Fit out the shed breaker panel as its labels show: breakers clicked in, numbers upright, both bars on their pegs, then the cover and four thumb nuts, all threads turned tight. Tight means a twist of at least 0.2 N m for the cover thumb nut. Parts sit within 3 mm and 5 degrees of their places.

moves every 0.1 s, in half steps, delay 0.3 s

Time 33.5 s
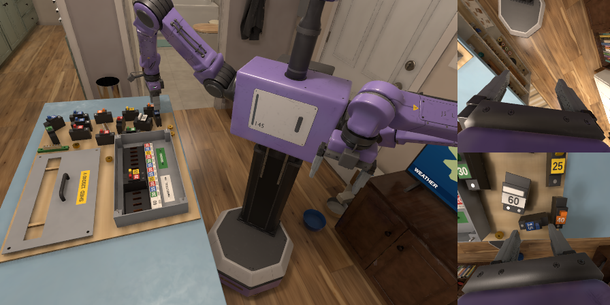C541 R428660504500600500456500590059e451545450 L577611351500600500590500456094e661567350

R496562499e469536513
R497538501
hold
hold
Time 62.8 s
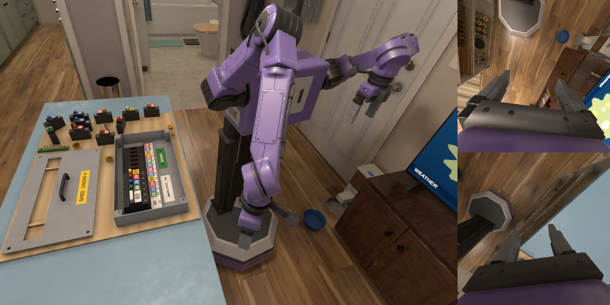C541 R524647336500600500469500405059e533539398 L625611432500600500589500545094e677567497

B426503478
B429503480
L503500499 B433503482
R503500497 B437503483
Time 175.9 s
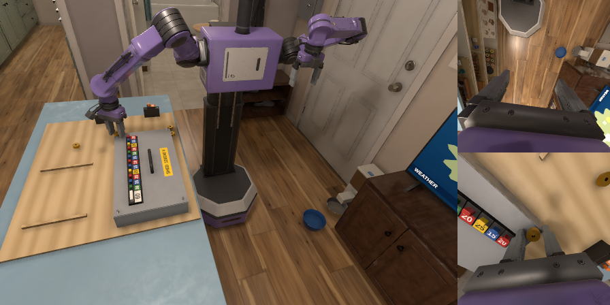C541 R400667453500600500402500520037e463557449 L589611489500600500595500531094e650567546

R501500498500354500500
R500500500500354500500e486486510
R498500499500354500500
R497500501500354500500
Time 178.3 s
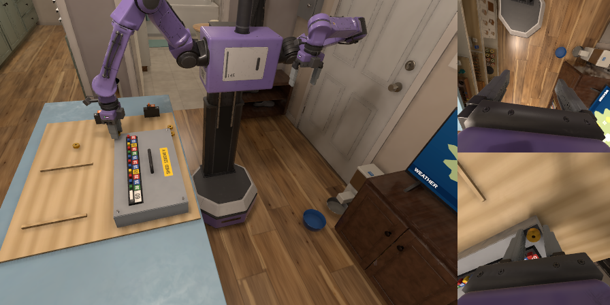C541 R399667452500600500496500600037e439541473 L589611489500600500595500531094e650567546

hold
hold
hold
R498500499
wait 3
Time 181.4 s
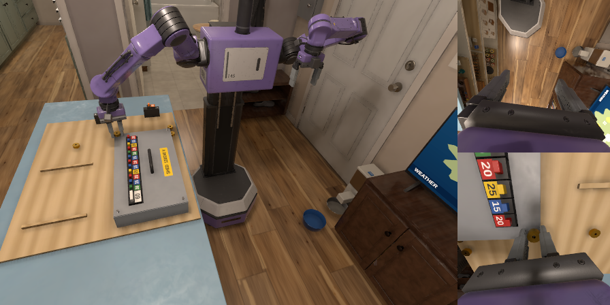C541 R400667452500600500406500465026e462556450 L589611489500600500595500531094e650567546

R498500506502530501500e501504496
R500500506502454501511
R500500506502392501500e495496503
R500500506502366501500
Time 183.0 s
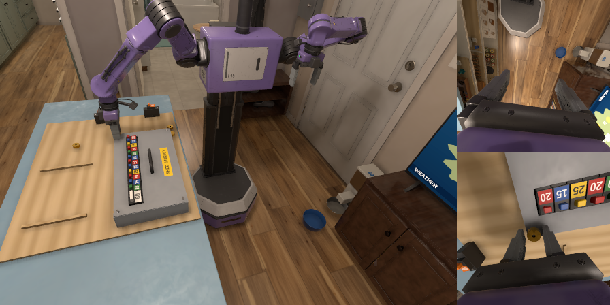C541 R400667452500600500541500409037e458552453 L589611489500600500595500531094e650567546

R499500502500354500500
R500500500500354500500e469476530
R500500500500354500500
R500500500499354502500e467480532
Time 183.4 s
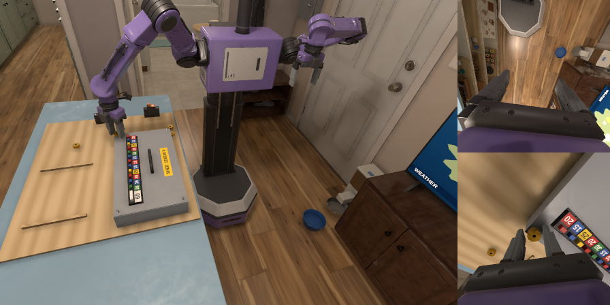C541 R400667452500600500597500475037e454549457 L589611489500600500595500531094e650567546

R500500500499354502500
R499500502500354500500
R500500500500354500500e462484540
R500500500500362500500
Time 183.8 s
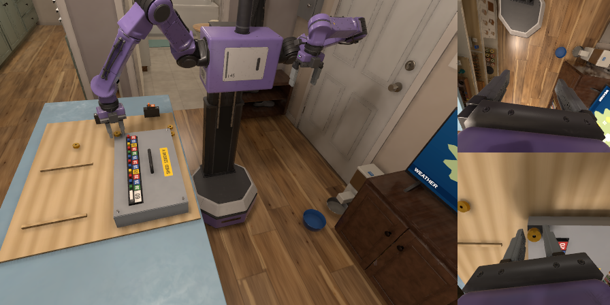C541 R400667452500600500581500559037e448545462 L589611489500600500595500531094e650567546

R500500500499404502500
R500500500500452500500
hold
hold
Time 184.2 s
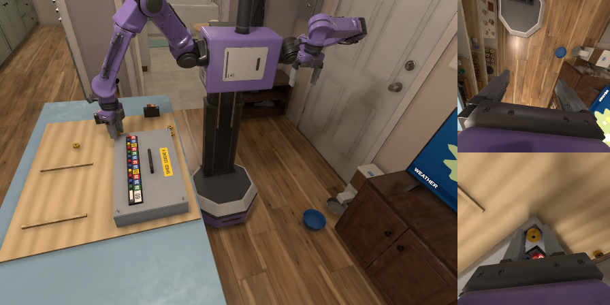C541 R399667452500600500508500600037e442542469 L589611489500600500595500531094e650567546

hold
R500498500500550500463
R502498501500600500500
R502500501500638500500e543514457
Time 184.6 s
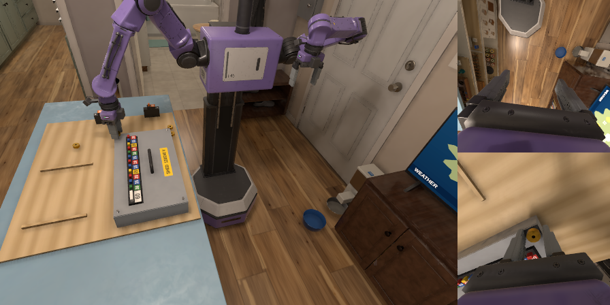C541 R399667452500600500496500600037e440541471 L589611489500600500595500531094e650567546

R502500501500648500500
R500500500500648500500
R500500500502648501500e543524457
R500500500502648501500
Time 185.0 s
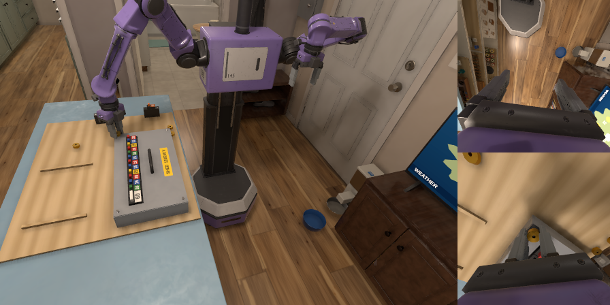C541 R400667452500600500551500586025e443542468 L589611489500600500595500531094e650567546

R500500500500648500500e539526462
R498500499500648500500
R498500499500648500500
R498500499500648500500e527524475
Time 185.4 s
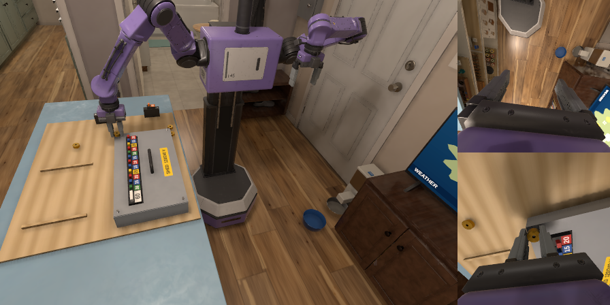C541 R400667453500600500599500514025e451546460 L589611489500600500595500531094e650567546

R498500499500648500500
R498500499500648500500e524522478
R498500499500648500500
R498500499500648500500e518520483
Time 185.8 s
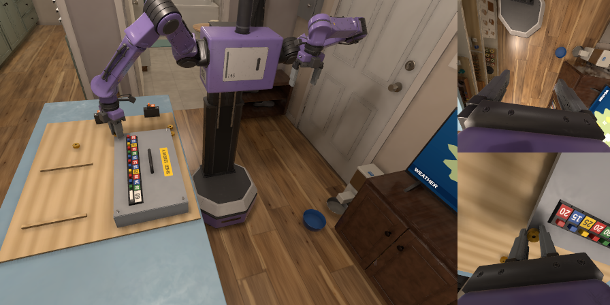C541 R400667452500600500572500431025e456550455 L589611489500600500595500531094e650567546

R498500499500648500500
R497500501500648500500e515518486
R497500501500648500500
R497500501500648500500e512514489
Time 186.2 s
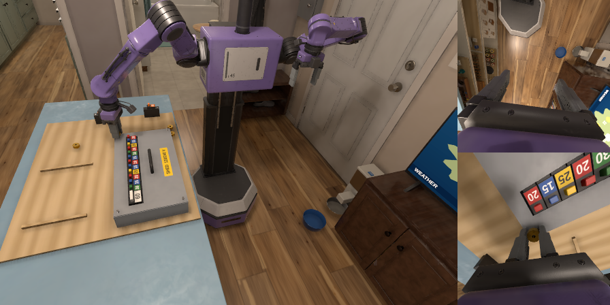C541 R400668452500600500491500400024e460554452 L589611489500600500595500531094e650567546

R497500501500648500500
R497500501500648500500e511512491
R497500501500646500500
R499500502500632500500e508510494
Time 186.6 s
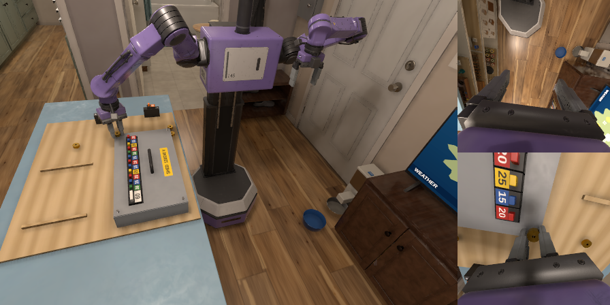C541 R400668452500600500417500445024e462556450 L589611489500600500595500531094e650567546

R499500502500602500500
R499500502500528500500
R499500502500454500513e497498501
R499500502500394500500
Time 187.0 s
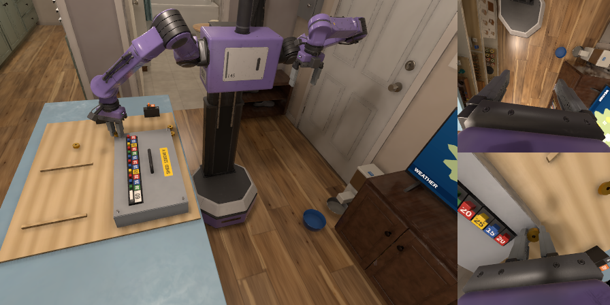C541 R400668452500600500403500526024e463558449 L589611489500600500595500531094e650567546

R499498502500366500500e495494503
R500498500500356500500
R500498500500354500500e492490506
R500500500500354500500
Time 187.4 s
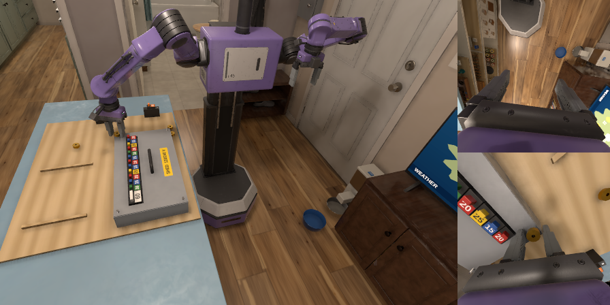C541 R400668452500600500400500500037e463558449 L589611489500600500595500531094e650567546

R500500500500354500500e491490510
R500500500500354500500
R500500500500354500500e491488510
R500498500502354501500
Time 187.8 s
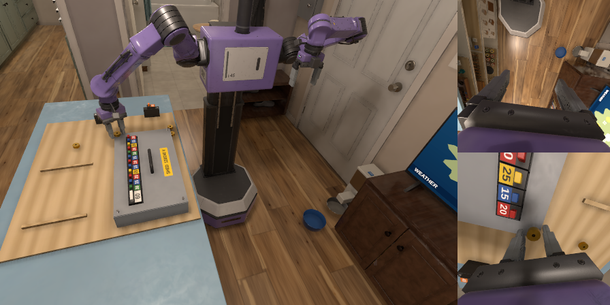C541 R400667452500600500437500422037e462556450 L589611489500600500595500531094e650567546

R500500500502354501500
R500500500500354500500e483482515
R500500500500354500500
R500500500500354500500
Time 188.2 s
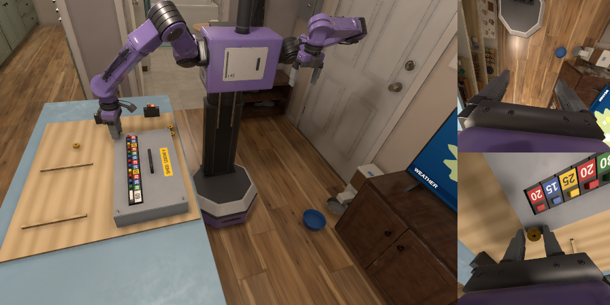C541 R400667452500600500520500402037e460554452 L589611489500600500595500531094e650567546

R500500500500354500500e476478522
R500500500500354500500
R500500500500354500500
R500500500500354500500e469478530
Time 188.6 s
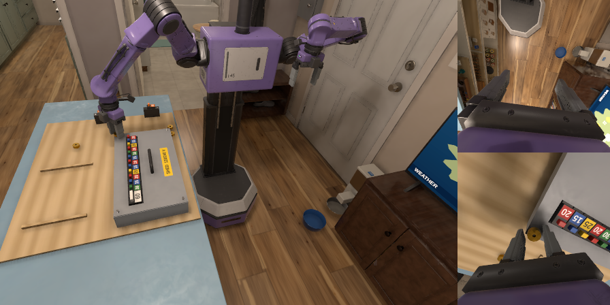C541 R400667452500600500589500454037e456550455 L589611489500600500595500531094e650567546

R500498500500354500500
R499498502499354502500
R500498500499354502500e465480537
R500500500499354502500
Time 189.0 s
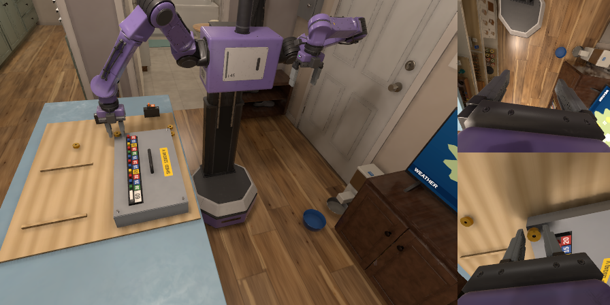C541 R400667452500600500592500540037e450546460 L589611489500600500595500531094e650567546

R500500500502362501500
R500500500500404500500
R500500500500450500500
hold
